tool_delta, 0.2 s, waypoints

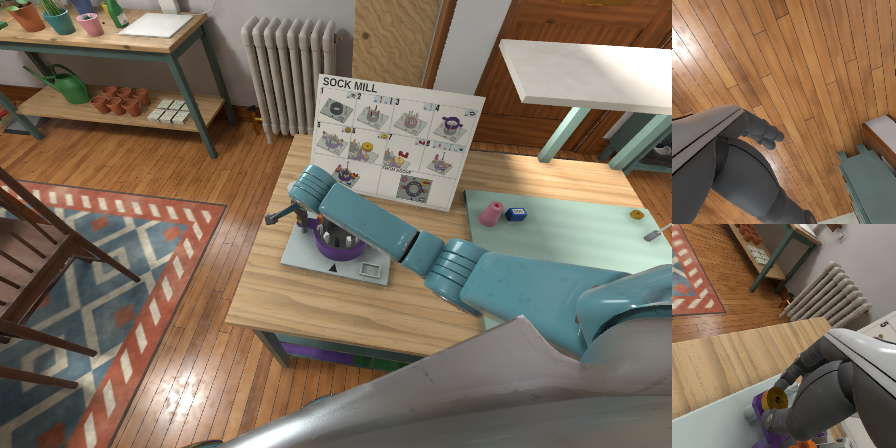R -86 570 439, 0 100 -1, -30 1 95, 12, tips 13 27 125, 17 64 126, 6 45 69. L -248 786 -493, 15 25 -96, 18 -96 -22, 96, tips 15 12 123, 21 -106 124, 4 -106 125. Base. Head -21 54. Camera 1427, 0 81 59, 100 0 0

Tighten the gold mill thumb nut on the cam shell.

R501500500500500500488t502499500i498502500m500500499 L500500500
